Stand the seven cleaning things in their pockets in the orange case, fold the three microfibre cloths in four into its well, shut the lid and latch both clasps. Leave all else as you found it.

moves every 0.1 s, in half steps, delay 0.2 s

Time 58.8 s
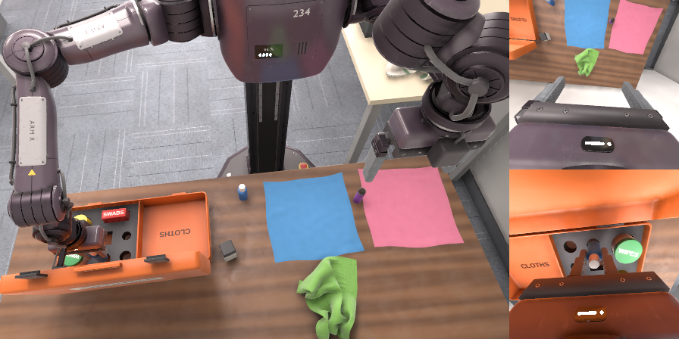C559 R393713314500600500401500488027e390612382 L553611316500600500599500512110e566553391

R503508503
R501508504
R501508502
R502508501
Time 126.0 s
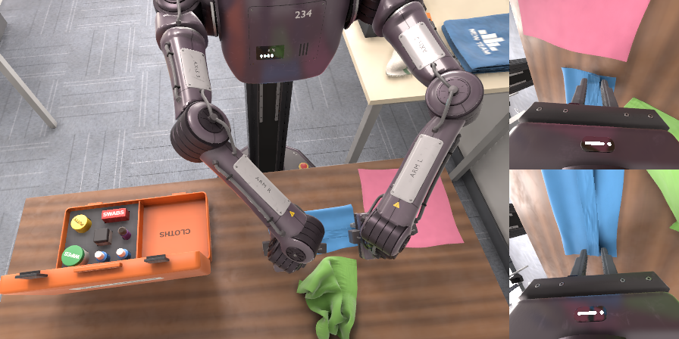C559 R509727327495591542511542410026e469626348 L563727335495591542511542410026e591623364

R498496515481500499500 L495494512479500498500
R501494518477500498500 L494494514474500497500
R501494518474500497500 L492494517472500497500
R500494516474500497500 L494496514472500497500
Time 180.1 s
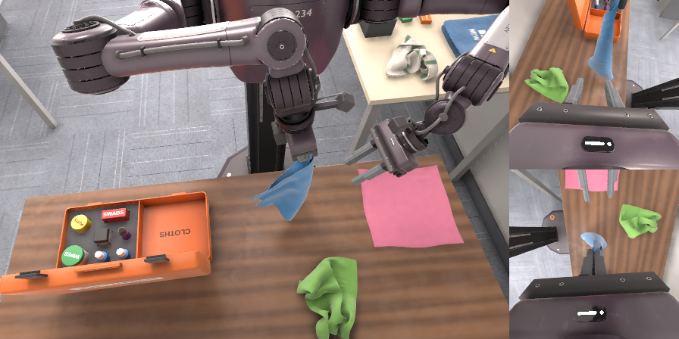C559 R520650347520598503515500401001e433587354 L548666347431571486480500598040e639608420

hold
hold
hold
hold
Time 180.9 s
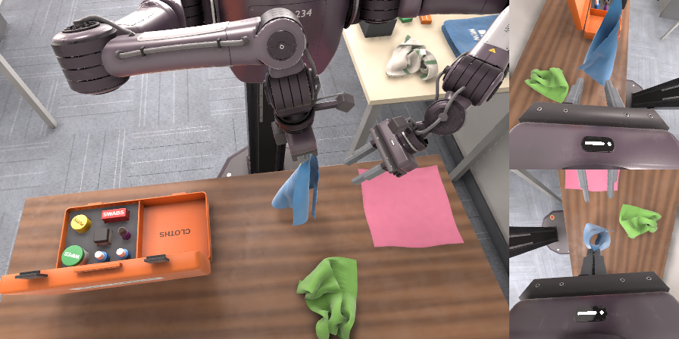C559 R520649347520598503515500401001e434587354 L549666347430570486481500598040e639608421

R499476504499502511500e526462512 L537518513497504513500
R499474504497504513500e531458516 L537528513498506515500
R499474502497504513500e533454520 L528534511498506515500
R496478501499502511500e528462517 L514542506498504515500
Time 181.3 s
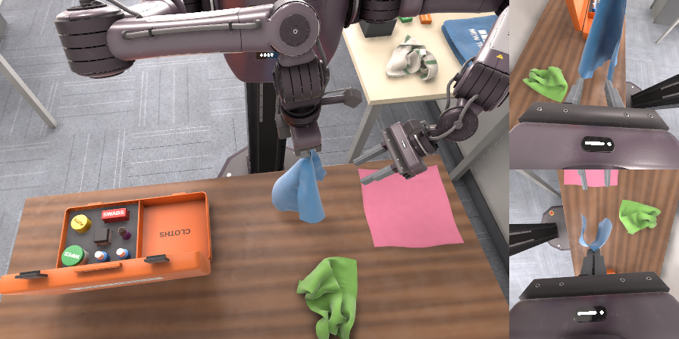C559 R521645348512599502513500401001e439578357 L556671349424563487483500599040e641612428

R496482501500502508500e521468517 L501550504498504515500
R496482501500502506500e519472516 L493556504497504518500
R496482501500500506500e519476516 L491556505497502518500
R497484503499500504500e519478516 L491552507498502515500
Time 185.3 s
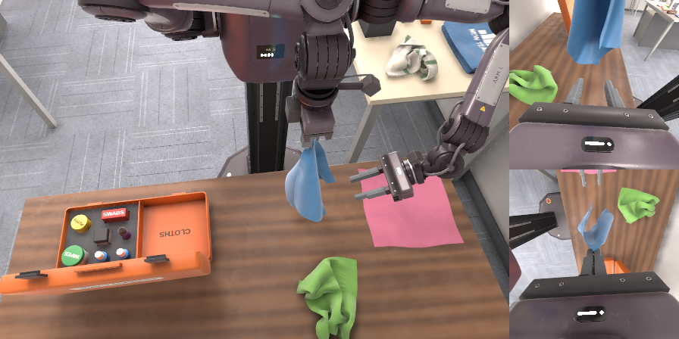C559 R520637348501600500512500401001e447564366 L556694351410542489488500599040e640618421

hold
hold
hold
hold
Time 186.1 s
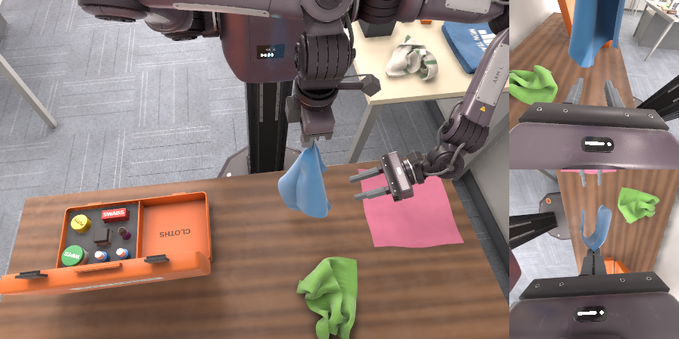C559 R520637348501600500512500401001e447564366 L556694351410542489488500599040e640618421

hold
hold
hold
hold
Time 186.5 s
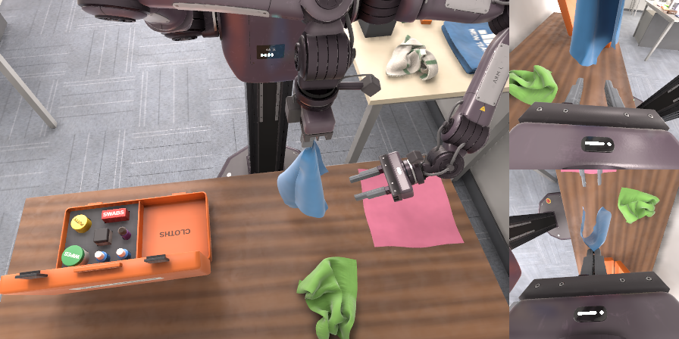C559 R520637348501600500512500401001e447564366 L556694351410542489488500599040e640618421

hold
hold
hold
hold
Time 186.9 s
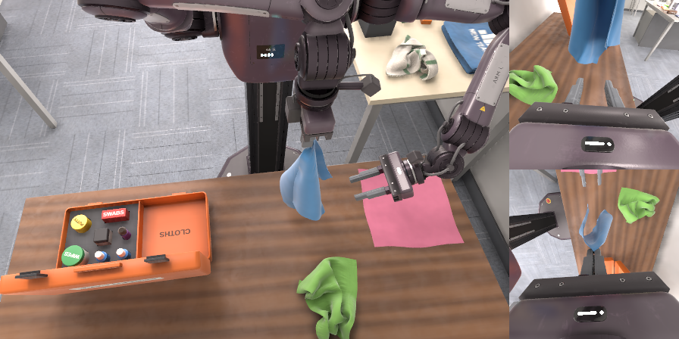C559 R520637348501600500512500401001e447564366 L556694351410542489488500599040e640618421

hold
hold
hold
hold
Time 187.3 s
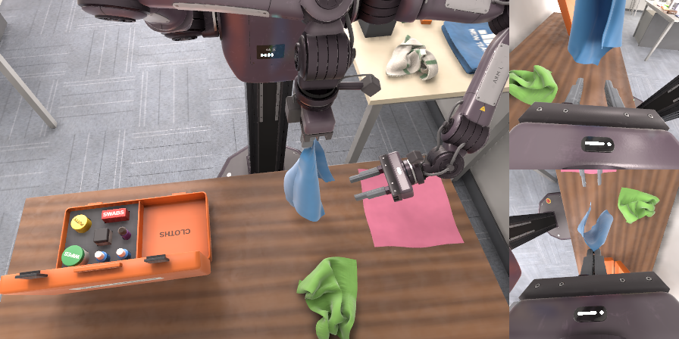C559 R520637348501600500512500401001e447564366 L556694351410542489488500599040e640618421

hold
hold
hold
hold
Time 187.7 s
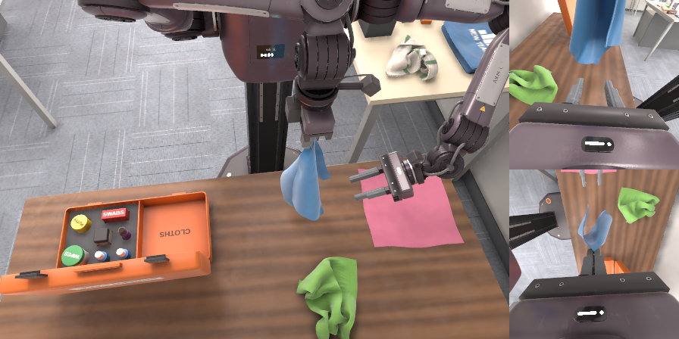C559 R520637348501600500512500401001e447564366 L556694351410542489488500599040e640618421

hold
hold
hold
hold
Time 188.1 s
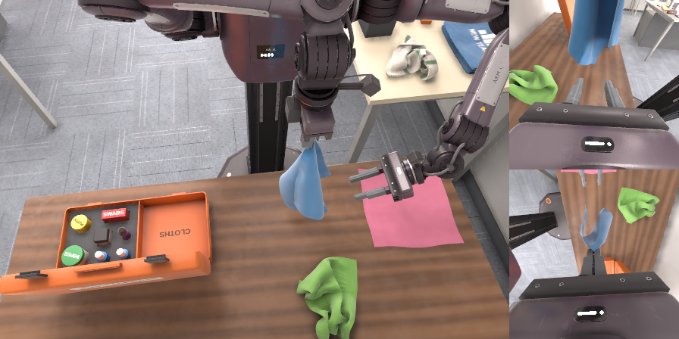C559 R520637348501600500512500401001e447564366 L556694351410542489488500599040e640618421

hold
hold
hold
hold
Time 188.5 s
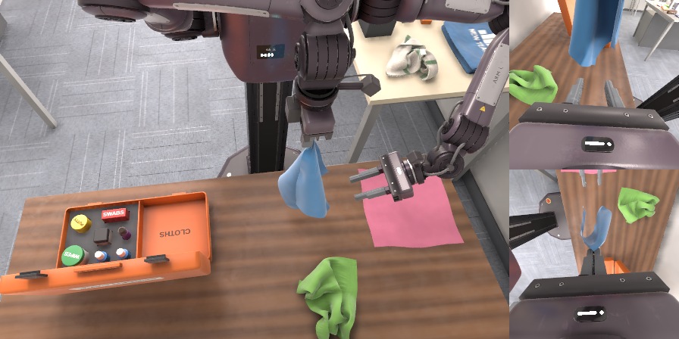C559 R520637348501600500512500401001e447564366 L556694351410542489488500599040e640618421

hold
hold
hold
hold
hold
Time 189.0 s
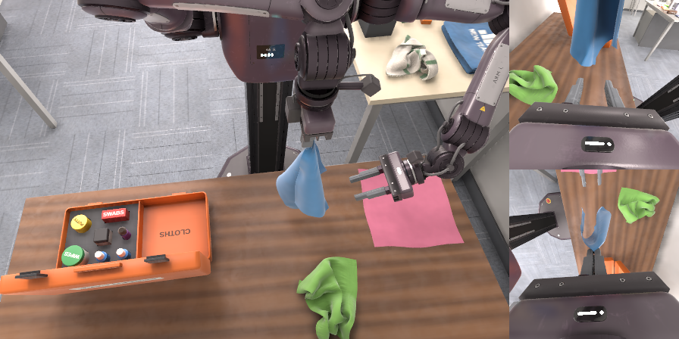C559 R520637348501600500512500401001e447564366 L556694351410542489488500599040e640618421

hold
hold
hold
hold
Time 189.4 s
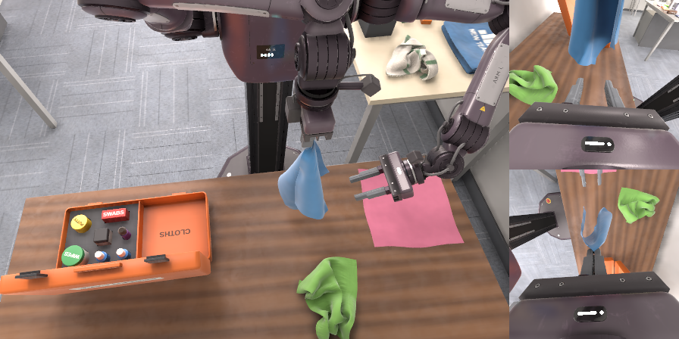C559 R520637348501600500512500401001e447564366 L556694351410542489488500599040e640618421

hold
hold
hold
hold
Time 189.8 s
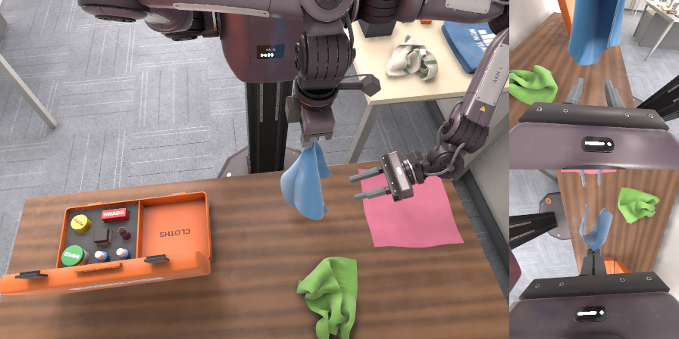C559 R520637348501600500512500401001e447564366 L556694351410542489488500599040e640618421

hold
hold
hold
hold
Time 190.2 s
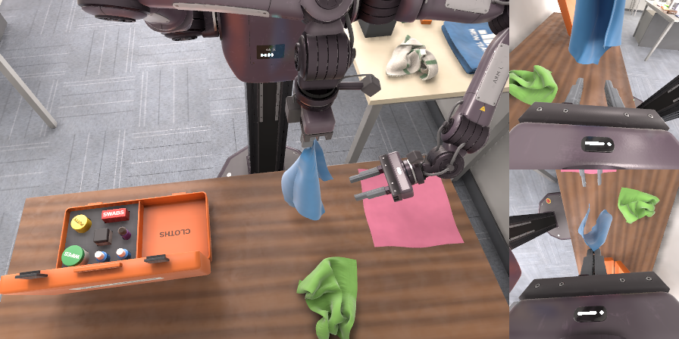C559 R520637348501600500512500401001e447564366 L556694351410542489488500599040e640618421

hold
hold
hold
hold
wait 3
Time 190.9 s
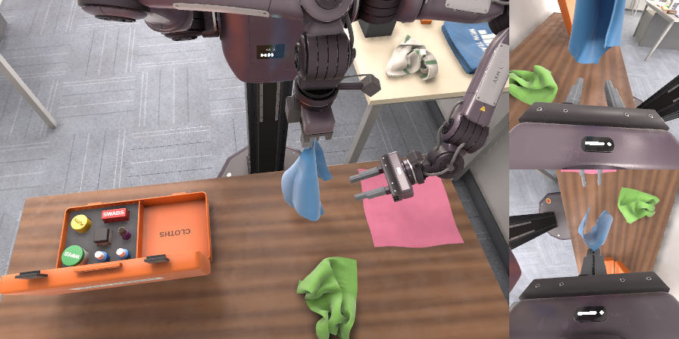C559 R520637348501600500512500401001e447564366 L556694351410542489488500599040e640618421

hold
hold
hold
hold
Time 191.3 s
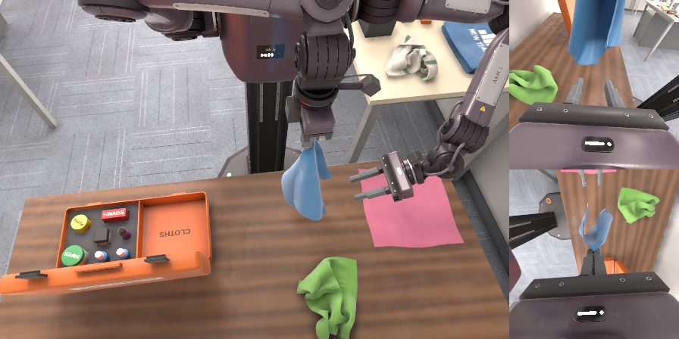C559 R520637348501600500512500401001e447564366 L556694351410542489488500599040e640618421

hold
hold
hold
hold
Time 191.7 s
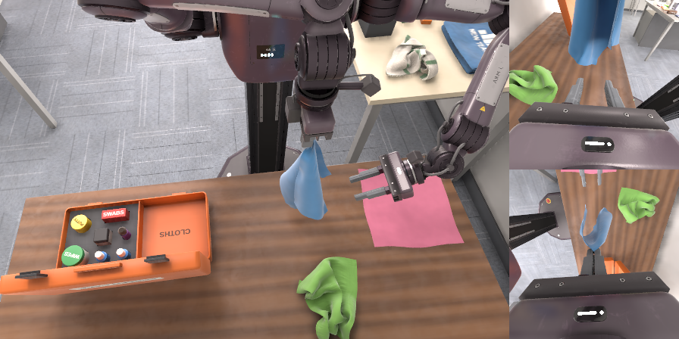C559 R520637348501600500512500401001e447564366 L556694351410542489488500599040e640618421

hold
hold
hold
hold
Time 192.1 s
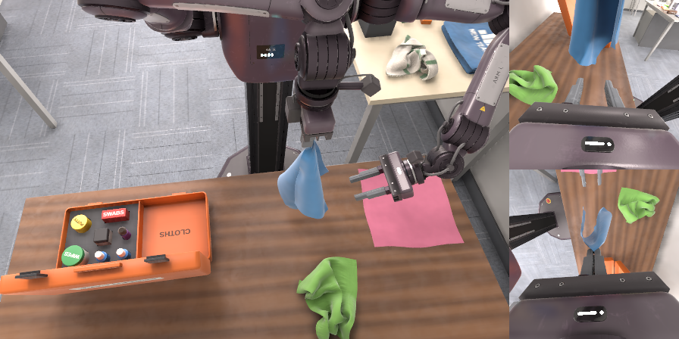C559 R520637348501600500512500401001e447564366 L556694351410542489488500599040e640618421

hold
hold
hold
hold
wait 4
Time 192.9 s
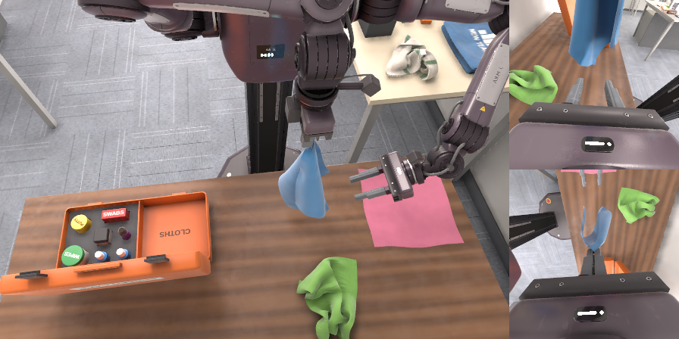C559 R520637348501600500512500401001e447564366 L556694351410542489488500599040e640618421

hold
hold
hold
hold
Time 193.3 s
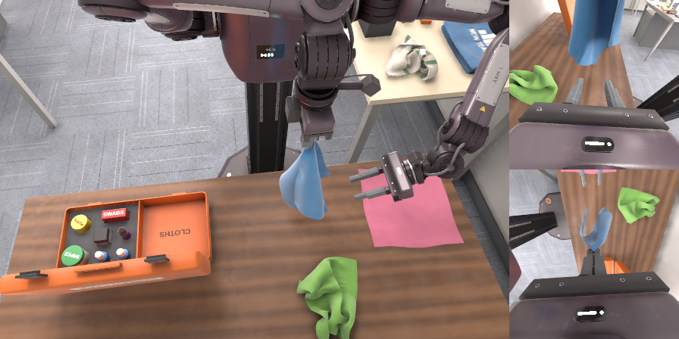C559 R520637348501600500512500401001e447564366 L556694351410542489488500599040e640618421

hold
hold
hold
hold
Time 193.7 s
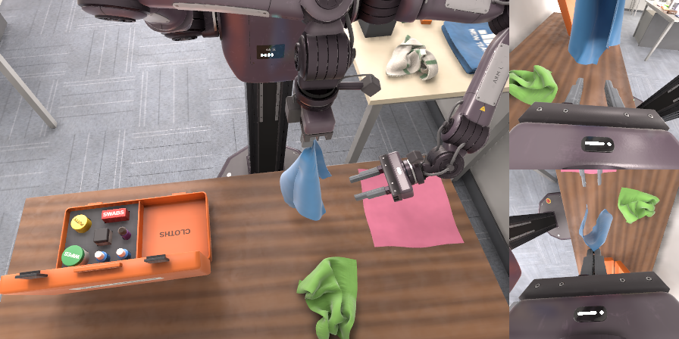C559 R520637348501600500512500401001e447564366 L556694351410542489488500599040e640618421

hold
hold
hold
hold
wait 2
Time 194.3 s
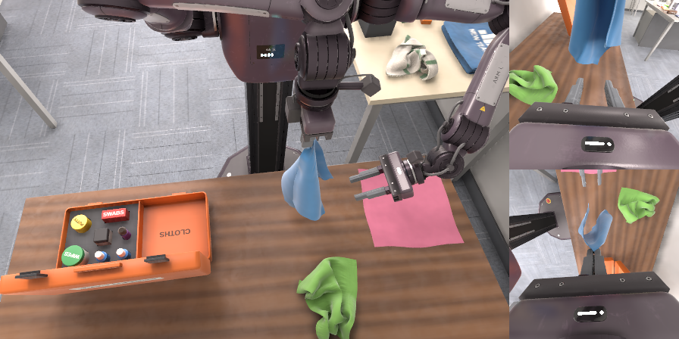C559 R520637348501600500512500401001e447564366 L556694351410542489488500599040e640618421

hold
L490496503
L482494503500500500497
L471490506
L461488509
L455486510500500500497
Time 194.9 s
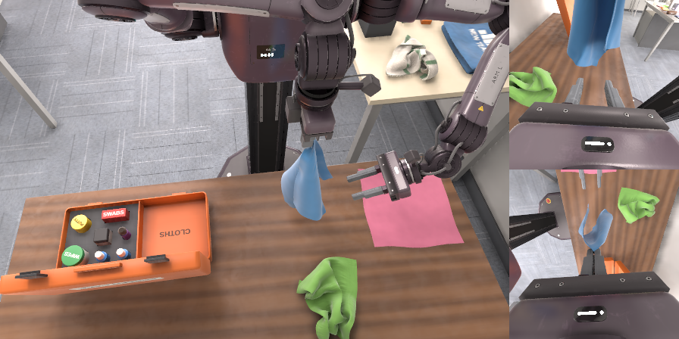C559 R520637348501600500512500401001e447564366 L553693351410542489488500599038e640618421

L455486510500500500495
L455486508
L455486508
L455486510
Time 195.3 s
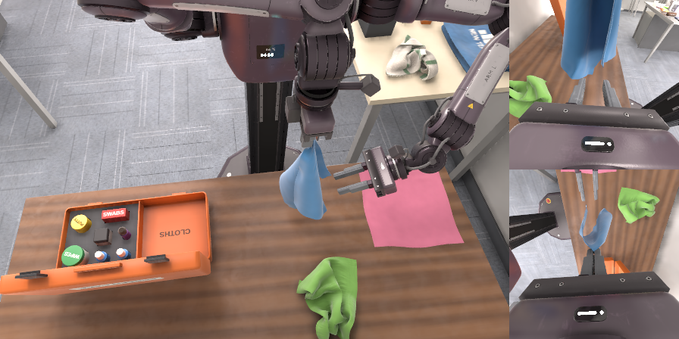C559 R520637348501600500512500401001e447564366 L543690353410542489488500599032e639618419

L459486509
L469490507
L479494506499500498497
L489496505
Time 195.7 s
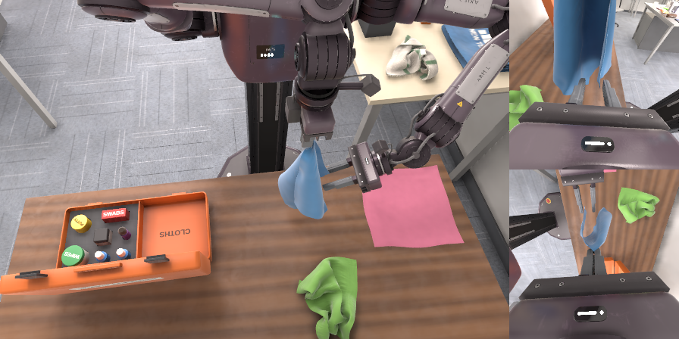C559 R520637348501600500512500401001e447564366 L535687354410542489488500599032e638618416

hold
hold
hold
hold
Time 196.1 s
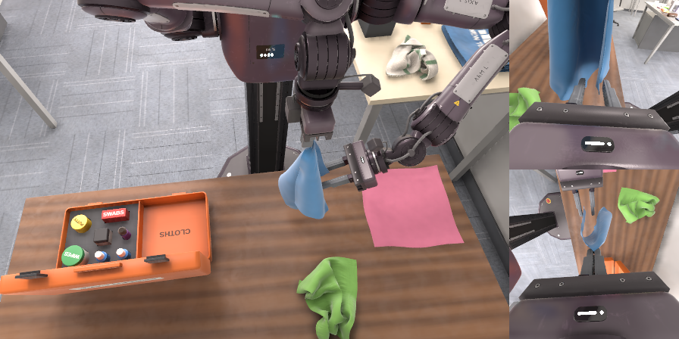C559 R520637348501600500512500401001e447564366 L534687354410543489488500599029e638618415

hold
L494500502
L491500505
L489500505
L489500505
L489500505
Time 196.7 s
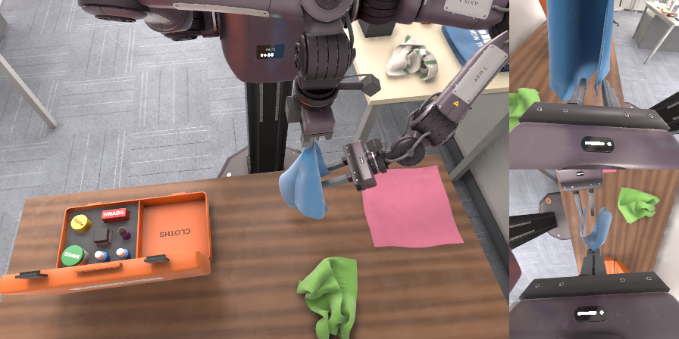C559 R520637348501600500512500401001e447564366 L533687355410543489488500599029e638619415

L491500505
L493500504
hold
L496500501
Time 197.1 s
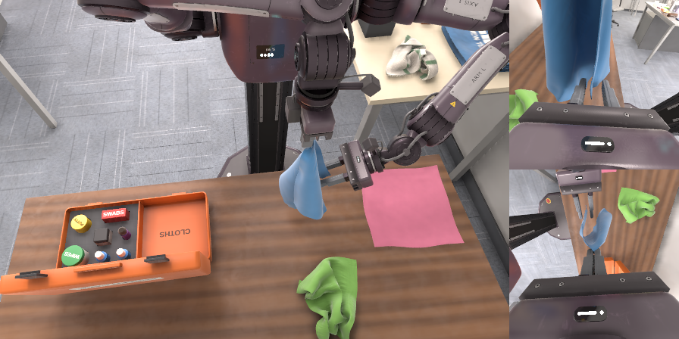C559 R520637348501600500512500401001e447564366 L531687355410543489488500599029e638619414

hold
hold
hold
hold
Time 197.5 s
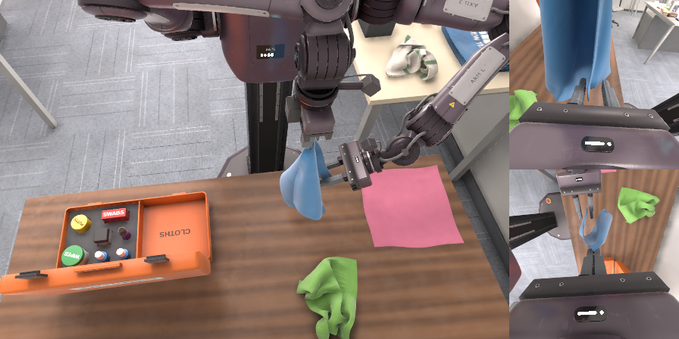C559 R520637348501600500512500401001e447564366 L531688355410543489488500599029e638619414

hold
L499498502500500500471
hold
hold
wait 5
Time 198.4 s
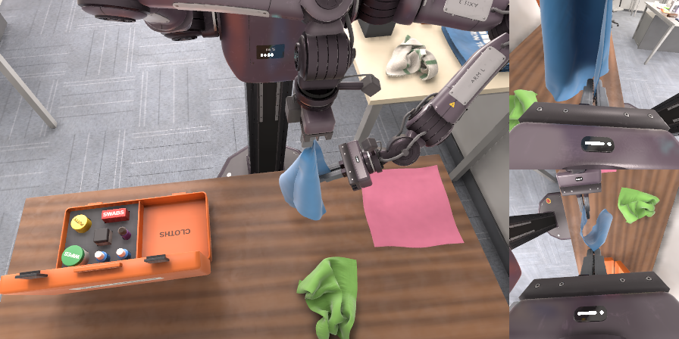C559 R520637348501600500512500401001e447564366 L531688355410543489488500599002e638619414

hold
hold
hold
hold
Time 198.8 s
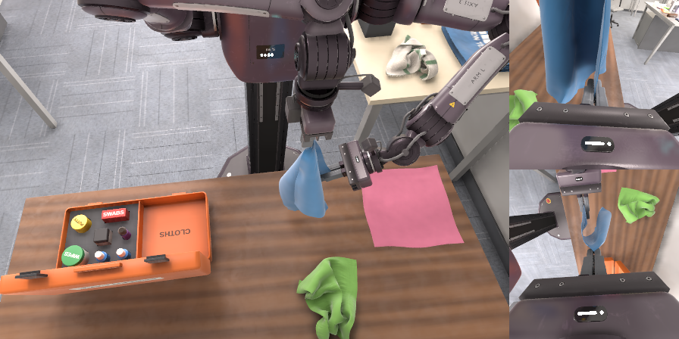C559 R520637348501600500512500401001e447564366 L531688355410543489488500599002e638619414

hold
hold
hold
hold
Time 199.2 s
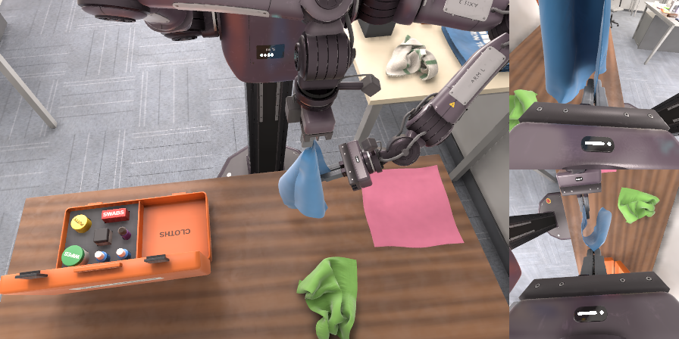C559 R520637348501600500512500401001e447564366 L531688355410543489488500599002e638619414

hold
hold
hold
hold
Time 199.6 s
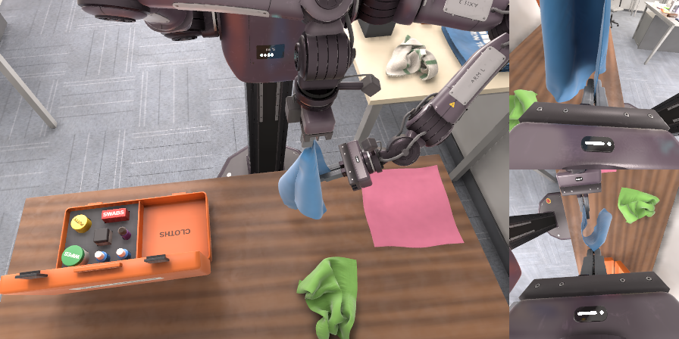C559 R520637348501600500512500401001e447564366 L531688355410543489488500599002e638619414

hold
hold
hold
hold
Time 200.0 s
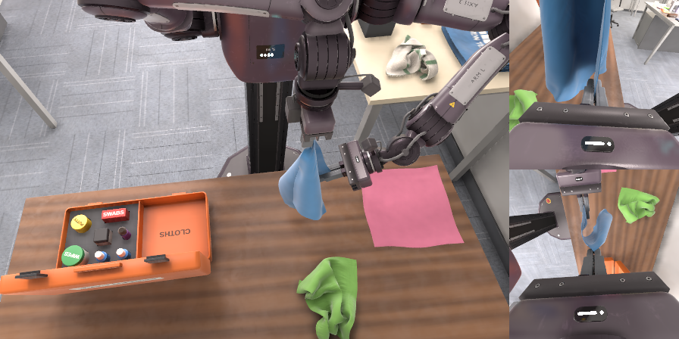C559 R520637348501600500512500401001e447564366 L531688355410543489488500599002e638619414

hold
R496500499 L504496499501500496500
R493502496e502492506 L509494495501500489500
R489506491e500490508 L516488489501500481500
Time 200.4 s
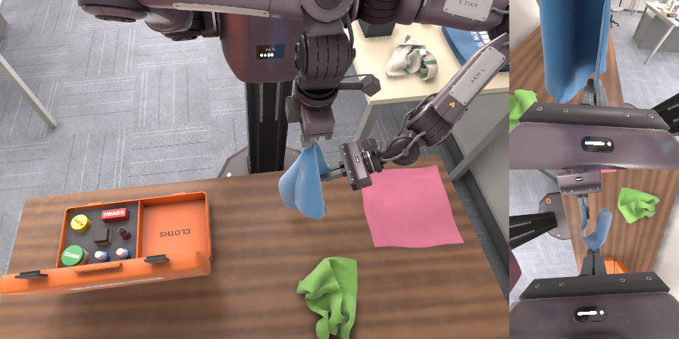C559 R520637347501600500512500401001e447565366 L531688355410543490488500599002e638619414

R486508485e498494507 L522484483503500474500
R481510484498500501500e497496505 L530482481504500470500
R481508483e497494505 L532480479504500468500
R482510480e498492507 L532478479504500468500
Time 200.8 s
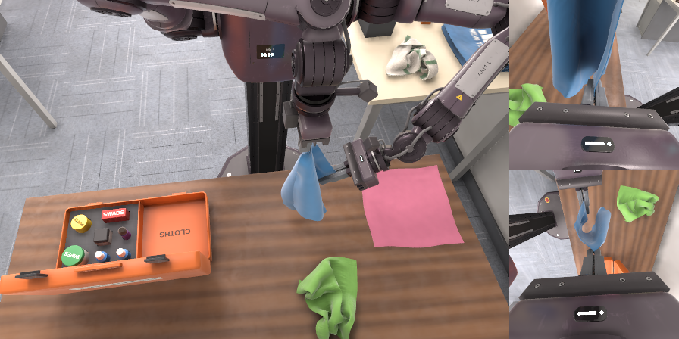C559 R518639344500600500512500401001e446563368 L536685352418557490488500599002e638614413

R482514480e499490511 L531480477503500466500
R480518479e500492508 L529480476503500466500
R479520477e500502500 L526476474504500468500
R479524475e497510490 L526476472504500468500
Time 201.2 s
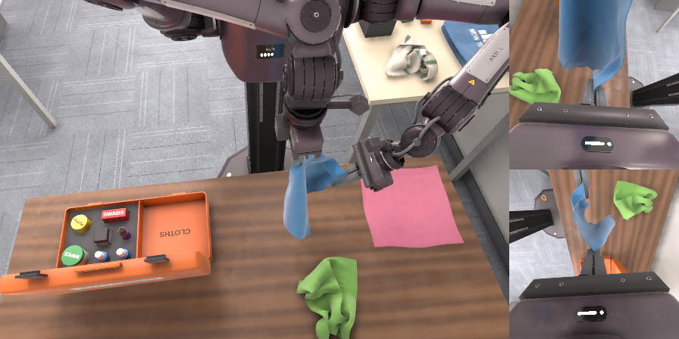C559 R515642340500600500512500401001e445561370 L543681347435575492488500599002e635607408

R480526472 L525476470506500467500
R479526470 L523476471505500465500
R479526470 L523476471503500466500
R479530468 L524476466504500468500
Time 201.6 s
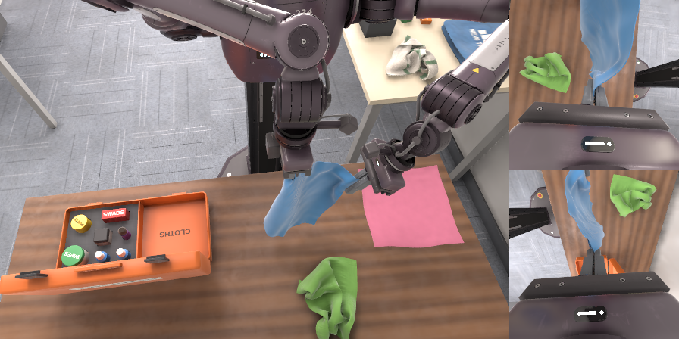C559 R511648333500600500512500401001e444563368 L550676340455589495488499599002e629597398

R480532464 L523478463504500468500
R481532460 L520482459502500470500
R481532462 L518484460503500472500
R486524473 L513486472502500479500
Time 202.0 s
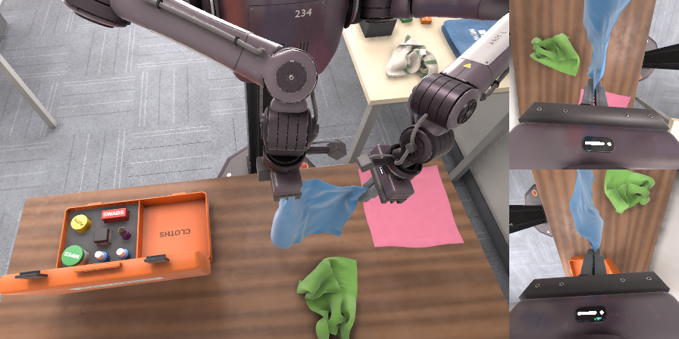C559 R507655325500600500512500401001e444567364 L555671332479598498488500599002e617588387

R491514484 L506490484500500485500e461476480
R497506497 L503494495e476484490
hold
hold
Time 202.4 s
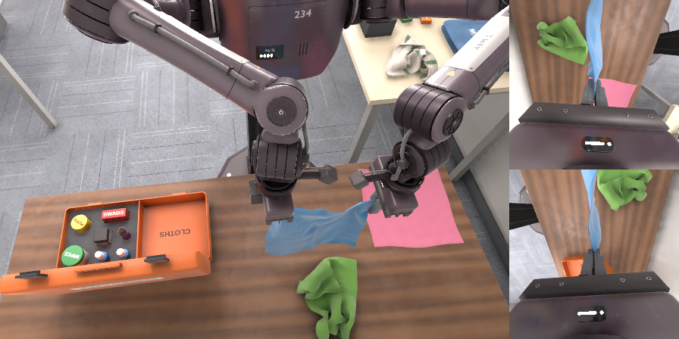C559 R504660319500600500512500401001e444569362 L558668325493600499488500599002e609583383

L501500502
hold
hold
hold
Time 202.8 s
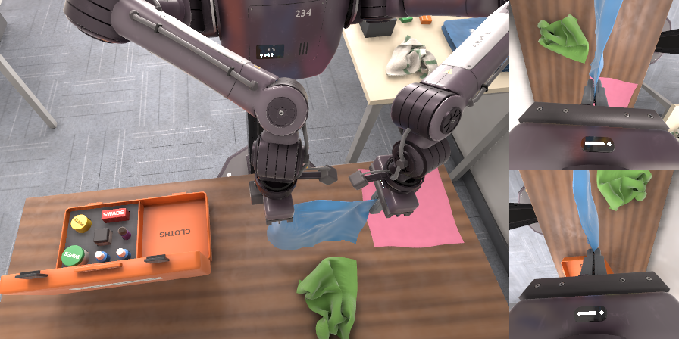C559 R504660319500600500512499401001e444569362 L558669325493600499488500599002e610583383

L501500502
R501498502
hold
hold
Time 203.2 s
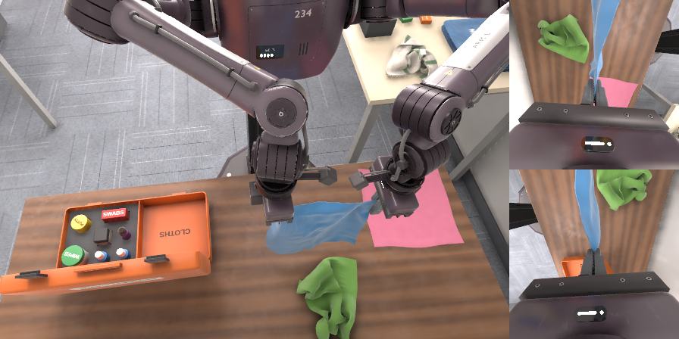C559 R504660319500600500512500401001e444569362 L558669325493600499488500599002e610583383

hold
hold
hold
hold
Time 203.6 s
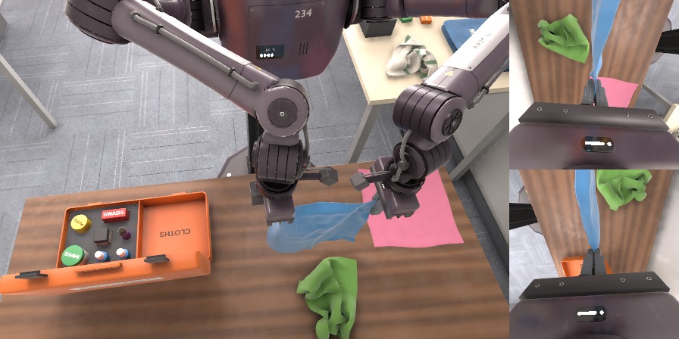C559 R504660319500600500512500401001e444569362 L559669325493600499488500599002e610583383

hold
hold
hold
hold
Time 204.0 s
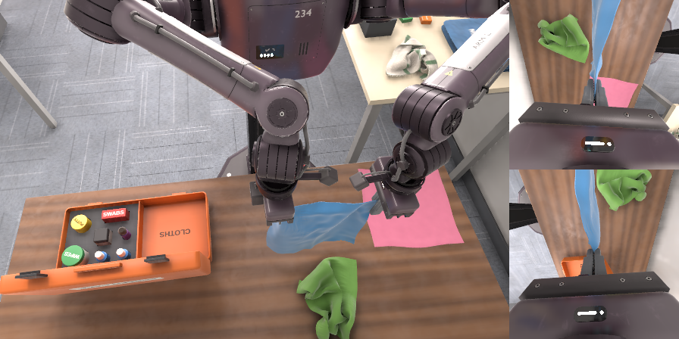C559 R504660319500600500512500401001e444569362 L558669325493600499488500599002e610583383

hold
hold
hold
hold
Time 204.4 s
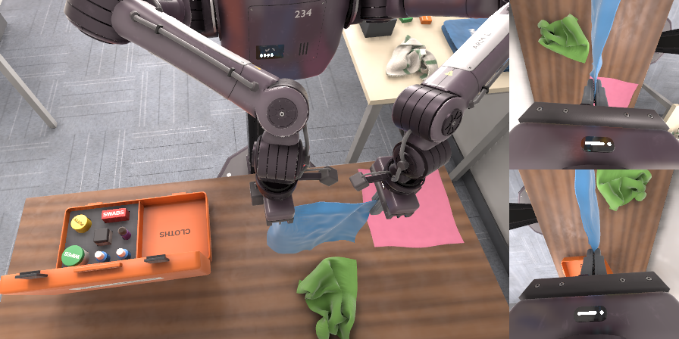C559 R504660319500600500512500401001e444569362 L558669325493600499488500599002e610583383

R498512499 L500512500501500498500
R496526495 L501526496500500494500
R495540491 L502540491500502492500
R495546491 L504544491502502491500
R496540501500500500500 L502540501500500494500
